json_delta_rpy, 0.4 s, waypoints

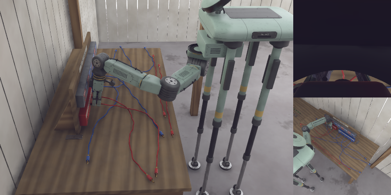R 795 156 67, 17 0 -99, 2 -100 0, 20. Base. Camera 605 1427 938, -5 -83 -56, -100 5 1

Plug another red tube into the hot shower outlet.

{"arm": {"position": {"x": -37.0, "y": 1.8, "z": 23.5}, "rotation": {"roll": -0.3, "pitch": 0.2, "yaw": 4.5}, "grip": 0.25}, "base": {"forward": 0.2, "left": 0.0, "turn_left": 0.0}}
